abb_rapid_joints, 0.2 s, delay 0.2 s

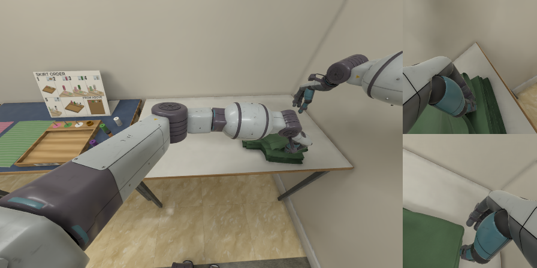R joints 124 57 -115 81 -97 50 -146, 836 -459 204, -15 1 -99, 99 -8 -15, 46, tips 22 24 153, 30 91 155, 6 91 154. L joints 93 -3 -92 78 58 -45 7, 632 -407 77, 15 -3 -99, -19 98 -6, 0, tips 21 -48 154, 25 -67 156, 9 -56 79. Torso joints 482. Base. Camera 192 8 662, 65 7 -76, 11 -99 0
T_ROB_R: MoveAbsJ [123.8,57.3,-115.5,81.2,-97.0,50.4,-146.4], vmax, fine, tool0;
T_ROB_R: g_MoveTo 46.5;
T_ROB_R: Set_thumb [21.7,24.3,153.5];
T_ROB_R: Set_index [29.8,91.0,155.0];
T_ROB_R: Set_middle [5.9,91.4,154.1];
T_ROB_L: MoveAbsJ [92.8,-3.5,-92.4,77.7,58.2,-45.3,6.7], vmax, fine, tool0;
T_ROB_L: g_MoveTo 0.0;
T_ROB_L: Set_thumb [20.9,-47.9,154.0];
T_ROB_L: Set_index [24.6,-66.9,155.6];
T_ROB_L: Set_middle [8.5,-56.3,78.9];
Set_torso [482.4];
Set_base [0.0,0.0,0.0];

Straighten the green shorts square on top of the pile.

T_ROB_R: g_MoveTo 46.4;
T_ROB_R: Set_thumb [21.7,23.9,153.5];
T_ROB_R: Set_index [29.8,91.0,155.1];
T_ROB_R: Set_middle [5.9,92.2,154.7];
T_ROB_L: MoveAbsJ [92.7,-2.1,-92.3,79.0,59.3,-45.2,5.4], vmax, fine, tool0;
T_ROB_L: Set_thumb [24.0,-77.8,141.9];
T_ROB_L: Set_index [30.5,-37.9,142.9];
T_ROB_L: Set_middle [8.6,-56.4,78.9];
Set_base [0.1,0.0,0.0];
